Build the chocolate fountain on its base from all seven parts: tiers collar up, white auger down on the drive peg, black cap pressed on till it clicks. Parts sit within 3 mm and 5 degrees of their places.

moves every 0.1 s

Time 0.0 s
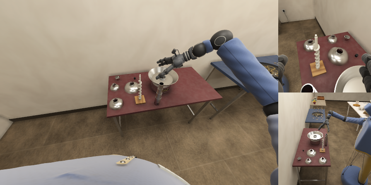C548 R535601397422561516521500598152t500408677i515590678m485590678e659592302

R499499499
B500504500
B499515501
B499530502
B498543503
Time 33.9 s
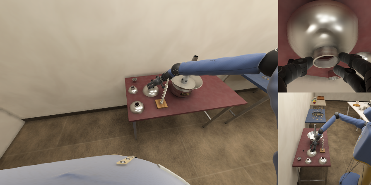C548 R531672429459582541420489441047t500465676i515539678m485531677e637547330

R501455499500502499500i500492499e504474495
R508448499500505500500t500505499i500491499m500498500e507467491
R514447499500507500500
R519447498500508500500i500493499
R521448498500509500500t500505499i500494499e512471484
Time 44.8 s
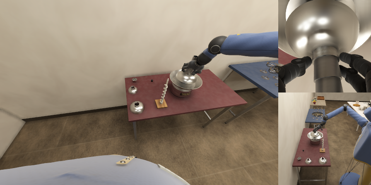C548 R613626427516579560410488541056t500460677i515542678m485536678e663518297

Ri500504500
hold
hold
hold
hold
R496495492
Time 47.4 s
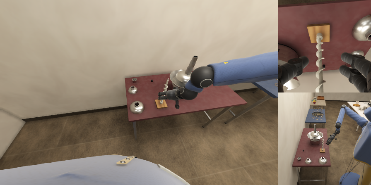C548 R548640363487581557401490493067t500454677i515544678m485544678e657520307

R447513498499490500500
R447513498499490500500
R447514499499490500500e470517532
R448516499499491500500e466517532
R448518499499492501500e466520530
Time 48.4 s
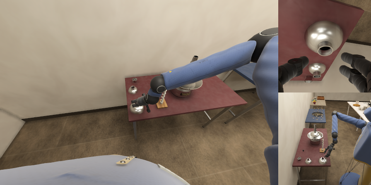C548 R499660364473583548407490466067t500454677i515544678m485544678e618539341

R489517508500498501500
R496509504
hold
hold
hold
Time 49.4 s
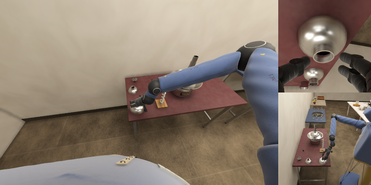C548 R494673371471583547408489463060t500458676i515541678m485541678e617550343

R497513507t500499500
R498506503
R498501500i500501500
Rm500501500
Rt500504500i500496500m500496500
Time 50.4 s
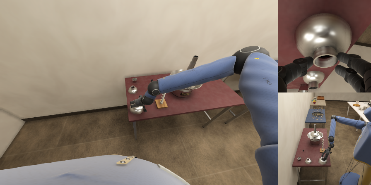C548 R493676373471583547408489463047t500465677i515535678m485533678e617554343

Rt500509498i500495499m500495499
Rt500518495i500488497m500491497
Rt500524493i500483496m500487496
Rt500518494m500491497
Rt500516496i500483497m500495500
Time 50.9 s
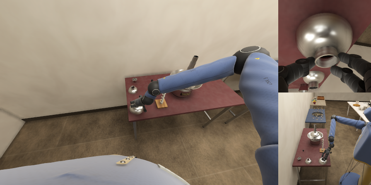C548 R493676373471583547408489463037t500471676i515537678m485523675e617554343

Rt500512497i500485497m500500501
Rt500510498i500487498m500502502
R499499500500500499500t500506498i500489498m500504501
R499492499t500504499i500491499m500506502e495490502
R499482499500500498500t500503499i500492499m500507502e495481502
R499468500500501498500t500502500i500493499m500504501e497473500
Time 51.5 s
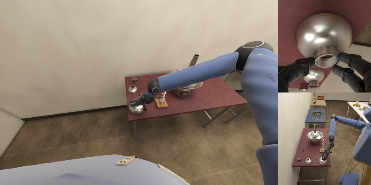C548 R493672373472583547408489463041t500470676i515538679m485528677e616548343

R501455503500502499500e502465497
R510454508500503500500t500503499i500491498e509462492
R519452518500504500500e515459487
R526455524500505500500t500505499i500491498m500499500
R528459525500506500500
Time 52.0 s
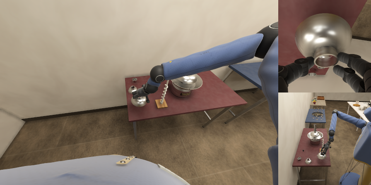C548 R500650380474583549406489469042t500468677i515536678m485530677e621531338

R531462526500507499500t500507498i500490498m500498499
R531462527500508499500e521472481
R532463526500508500500i500492499m500499500e520474480
R533463525500508500500t500505499
R534464523500508499500
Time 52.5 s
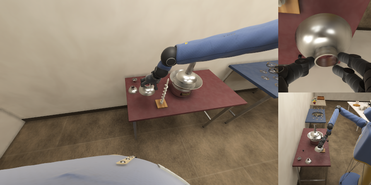C548 R518631394481584552402489482041t500469676i515537679m485528677e632517328

R535463523500509499500
R535464522500509500500i500492498e516480480
R536463522500509500500m500501500
R536463520500509499500t500504499i500493498
R536463519500510499500
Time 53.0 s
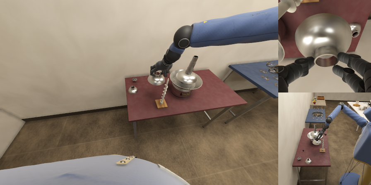C548 R536615405489584553401489496041t500468677i515536678m485528677e640506317

R536463518501510500500e510483482
R537463517501510500500t500505499i500491499
R538462516500510499500t500506499m500499500
R538462515500509499500
R538462514500509499500i500492499e508486483
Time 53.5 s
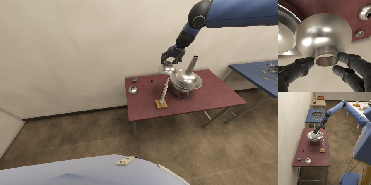C548 R558594415499584555402490515042t500468677i515536679m485528677e645497308

R540463513500509499500t500505499i500493498e508486483
R540464512500509499500t500504499i500494498m500501500e507487484
R540465511500509500500t500503499m500502500e508490484
R542466509500508500500t500502499i500495499m500503500e509492484
R544467509500508499500t500503499i500494499m500502500e509494485
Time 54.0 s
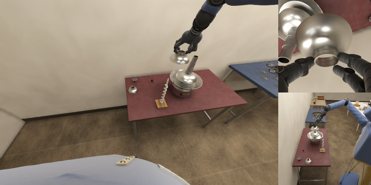C548 R579578421507584554405489529042t500468677i515537678m485529677e649490298

R546470508501507499500t500505499i500492499m500499500e509496486
R547476508501507499500t500508498i500490498m500496499e510499486
R548486508500506499500t500509498i500489498e511503488
R546498508500505500500e512509492
R535512507500504500500t500507498i500491498m500499500
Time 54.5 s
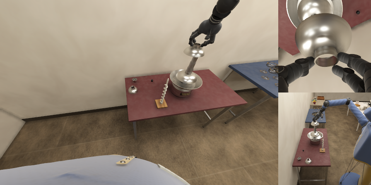C548 R606567426514584553409490540040t500469677i515536678m485527677e655490291

R521522505501503499500t500506499i500492499m500501501
R508527503501502499500t500505499
R501527500t500504499i500493499m500502501
R498523498t500503499m500502500e504512504
R498518498i500494498m500502500
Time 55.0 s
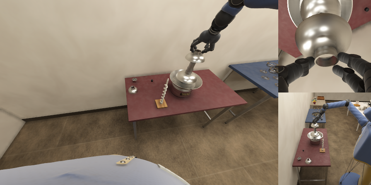C548 R613581428516584553410490543042t500468677i515537679m485529678e658497292

R498509499t500502499i500494499m500502500
Rt500503499m500501500
Rt500505499i500492499m500499500
R498498499t500508498i500490498m500497499
R498499499
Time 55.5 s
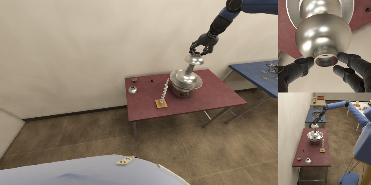C548 R613584428516584553410490543042t500468677i515536679m485529677e658498293

R499503499501500500500
R500509499502500500500i500492498
R500518499t500506498
R499524499t500505499m500501500
R498522499i500492498e504513503
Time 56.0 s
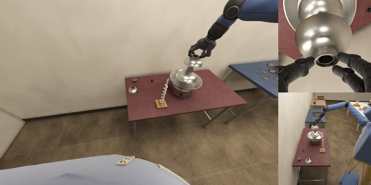C548 R613591428516583554410489543041t500468676i515536678m485527677e660503293

R498515499t500505499i500490498e503510502
R499506499t500506499e502506501
R499501499
hold
hold
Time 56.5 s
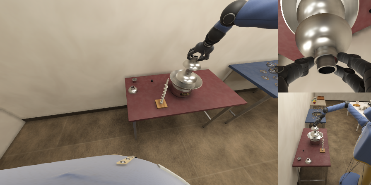C548 R613596428515583554410489543041t500468677i515536678m485528677e660504294

R499499499i500492498
R499501499
R499502498t500505499i500493499m500500501
R499503498
R499504499
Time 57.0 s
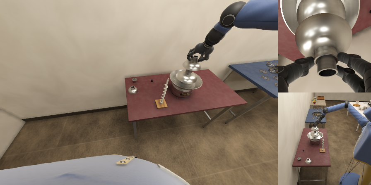C548 R613597428515583554410489543042t500468677i515536678m485529677e661505294

R498504499
R498504499t500504499m500501500
R499503499t500503499i500494499
R499503499m500502500
R499504499
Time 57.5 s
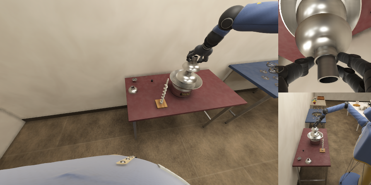C548 R613600428515583554410489543043t500468677i515537679m485529678e661507294

R498504499i500492498
R498504499t500505499m500499500
R498504499t500506499i500491498m500498500
R499504499t500507498m500497499
R499504499
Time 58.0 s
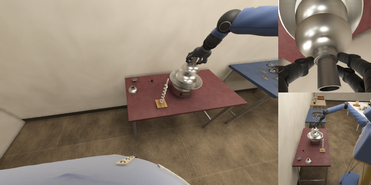C548 R613604428516583554410489543042t500468677i515536678m485529677e661509295

R498503499t500506499i500493499m500499500
R498503499t500505499m500501500e500502501
R498504499
R498504499
R499504499t500504499m500499500
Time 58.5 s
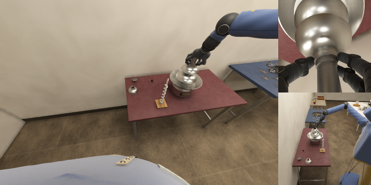C548 R613606428515583554410489543042t500468677i515536679m485530677e661509296

R499504499
R499504499i500492498
R499504499
R499504499
R499504499
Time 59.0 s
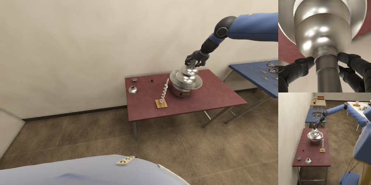C548 R613610428515583554410489543042t500468677i515536678m485530677e662511296

R498504499t500505499m500497500
R498503499i500492498
R498501499
R499498499i500493499m500499500
hold
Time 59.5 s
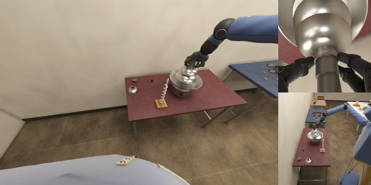C548 R613611428515583554410489543042t500468677i515536678m485529678e662512296

R499498499
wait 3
Rt500503499i500495499
Rt500501500i500499500m500499500
Rt500499500i500501500m500501500
Rt500498500i500502500m500503500
Rt500496500i500503500m500504500
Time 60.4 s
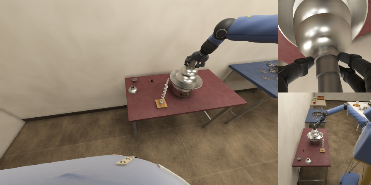C548 R613611428515583554410489543045t500467677i515538678m485531678e662512296

Rt500494500i500504500m500506500
Rt500490500i500509500m500511500
Ri500506500
Ri500501500
hold
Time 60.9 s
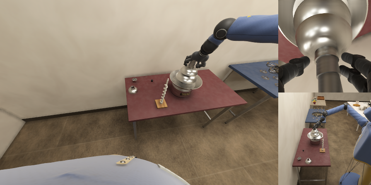C548 R613611428515583554410489543064t500457677i515545678m485542678e662512296

hold
hold
R497495492
R494491483
R491485472
R487483465t500501500e509492482
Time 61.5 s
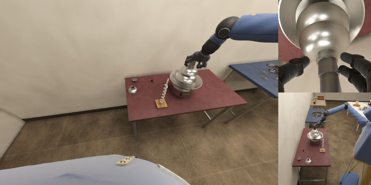C548 R611608421515583554410489542064t500456677i515543678m485542678e664511292

R478484465500499500500t500504499i500497499m500497499e506491486
R468490470500498500500t500501500i500498500m500499500e500493496
R457497478500497500500t500503500i500497500m500497500e492493508
R449503483499497500500t500499500i500499500m500500501e485494518
R445508489499496500500e480497526
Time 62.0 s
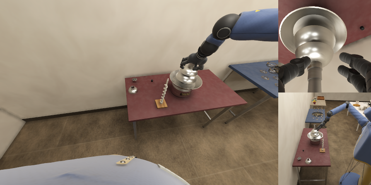C548 R594605408513582556409488539059t500459677i515541678m485540678e662505293

R444511493500496500500m500501500e478500529
R445513496500496500500e476502531
R446515497500495500500e474505532
R446517500500495500500e475508532
R447519502500495501500e473510532
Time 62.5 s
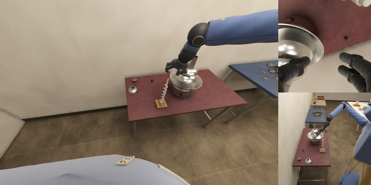C548 R565613406509582556406489532061t500457677i515540678m485541678e647505310

R448520504500495501500e472511531
R448521504501494500500e471513531
R448521504501494500500e470517531
R449522505501494500500e471518529
R450523506500494500500e469519528
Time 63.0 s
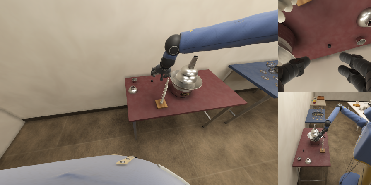C548 R539625409503582557403488522061t500457677i515540678m485541678e630511327

R450524506500494501500e468520527
R450525507501495501500e467521526
R452525507501495500500e468522524
R452526507501494500500e467525523
R452527507501495500500e468525521
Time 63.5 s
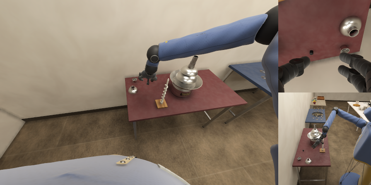C548 R513638413498582558402488513061t500457677i515540678m485541678e611521341

R453528508501495501500e466526520
R453529508501495501500
R455530509501496500500
R457532510500496500500e466530515
R463535512500496500500e470530512
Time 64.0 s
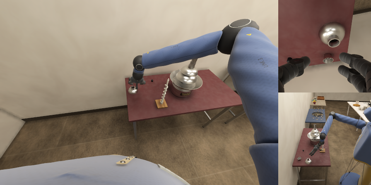C548 R490655418493581558401488505061t500457677i515541678m485541678e592534351

R472534514501497501500e476530510
R484528513
R494519510
R499509505
hold
